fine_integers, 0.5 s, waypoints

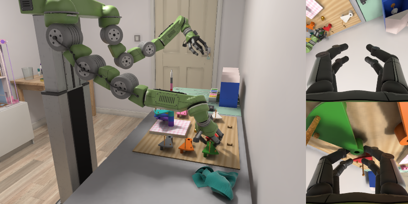R 713 -58 822, 23 52 -82, -92 40 0, 27, tips 18 -21 147, 18 22 147, -18 19 146, -18 -19 146. L 578 465 1171, 61 -35 -71, 50 87 0, 43, tips 18 30 147, 18 -29 146, -18 -30 147, -18 30 146. Base. Camera 762 -994 1310, -32 89 -31, 94 33 -1
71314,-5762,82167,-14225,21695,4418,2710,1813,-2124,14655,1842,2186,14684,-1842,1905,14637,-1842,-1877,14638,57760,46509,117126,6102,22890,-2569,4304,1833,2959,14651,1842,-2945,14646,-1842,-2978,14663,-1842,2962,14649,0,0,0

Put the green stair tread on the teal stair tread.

71323,-5762,82152,-14224,21695,4420,2956,1814,-2273,14635,1842,2305,14658,-1842,1170,14638,-1842,-1105,14642,57775,46525,117109,6097,22882,-2577,4303,1833,2957,14656,1842,-2948,14671,-1842,-2956,14691,-1842,2965,14674,8,-13,-5
